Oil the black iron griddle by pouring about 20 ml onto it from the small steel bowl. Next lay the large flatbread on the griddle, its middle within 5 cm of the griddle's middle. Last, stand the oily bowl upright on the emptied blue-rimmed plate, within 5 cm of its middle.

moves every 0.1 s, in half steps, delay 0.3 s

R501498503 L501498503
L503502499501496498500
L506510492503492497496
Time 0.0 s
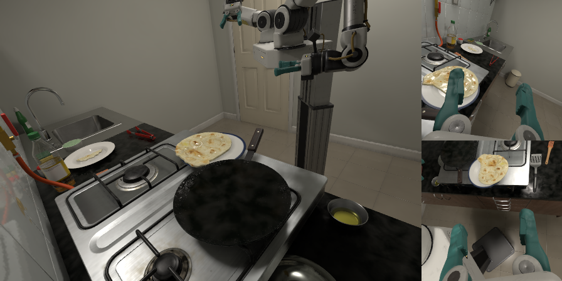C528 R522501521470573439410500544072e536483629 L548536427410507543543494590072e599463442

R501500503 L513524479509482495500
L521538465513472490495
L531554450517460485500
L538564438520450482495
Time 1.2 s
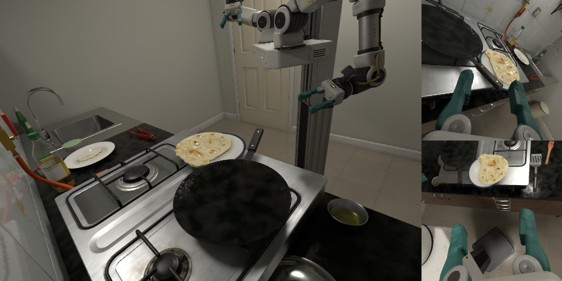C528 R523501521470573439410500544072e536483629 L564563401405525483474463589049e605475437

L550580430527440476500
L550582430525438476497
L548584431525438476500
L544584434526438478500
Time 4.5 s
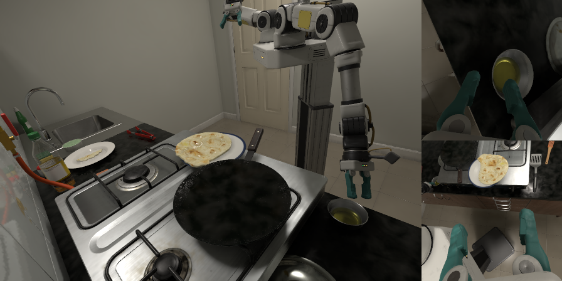C528 R523501521470573439410500544072e536483630 L587620358484577439406469486033e592510427

L498514488
hold
L498502499
hold
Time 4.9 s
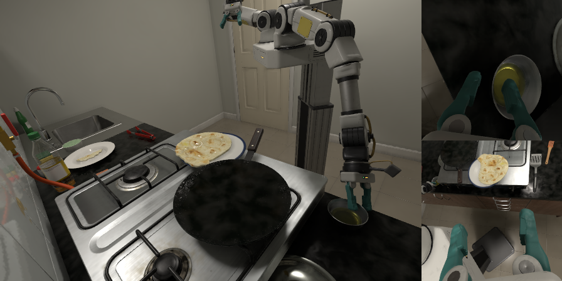C528 R523501522470573439410500544072e536483630 L585626353484577438406469486030e592520429

L499498502500500500470
hold
hold
hold
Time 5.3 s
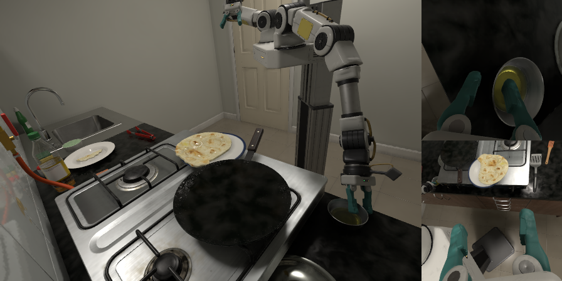C528 R523501521470573439410500544072e536483630 L585627352484577438406469486030e593522430

hold
hold
hold
hold
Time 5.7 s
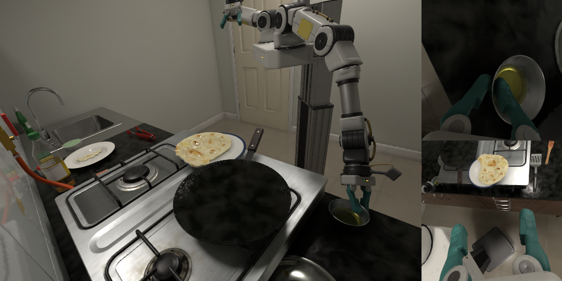C528 R523501521470573439410500544072e536483630 L585627352484577438406469486003e593522430

hold
L501490503
L501482503
L499464502e508460492
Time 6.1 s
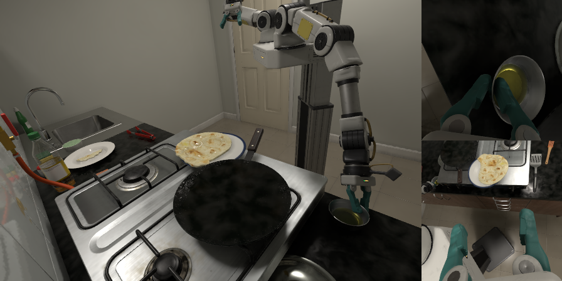C528 R523501521470573439410500544072e536483630 L585627352484577438406469486003e593522430

L497448501500502500500e503444488
L497424501498504499500e499420487
L493406501499506497500e496406488
L487392499499506497500
